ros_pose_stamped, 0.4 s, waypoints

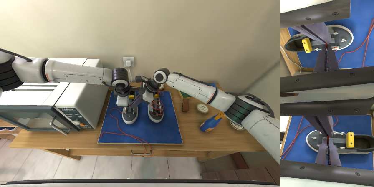R 486 45 118, -3 54 -84, 100 -2 -5, 5. L 484 79 125, 23 2 -97, -97 2 -22, 4. Base. Head 0 49. Camera 148 0 609, 66 0 -75, 0 -100 0
right_pose: {position: {x: 0.4855, y: 0.0447, z: 0.1179}, orientation: {x: -0.690, y: -0.666, z: -0.186, w: 0.214}}
right_gripper: {position: 0.0048}
left_pose: {position: {x: 0.4839, y: 0.0792, z: 0.1248}, orientation: {x: -0.696, y: 0.709, z: -0.073, w: 0.088}}
left_gripper: {position: 0.0045}
base: {forward: 0.0000, left: 0.0000, turn_left: 0.000}
head: {pan: 0.002, tilt: 0.850}

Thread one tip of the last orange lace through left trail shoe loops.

right_pose: {position: {x: 0.4845, y: 0.0449, z: 0.1189}, orientation: {x: -0.688, y: -0.669, z: -0.185, w: 0.214}}
right_gripper: {position: 0.0198}
left_pose: {position: {x: 0.4847, y: 0.0797, z: 0.1246}, orientation: {x: -0.696, y: 0.708, z: -0.074, w: 0.087}}
left_gripper: {position: 0.0004}
base: {forward: -0.0002, left: 0.0000, turn_left: 0.000}
head: {pan: 0.000, tilt: 0.849}
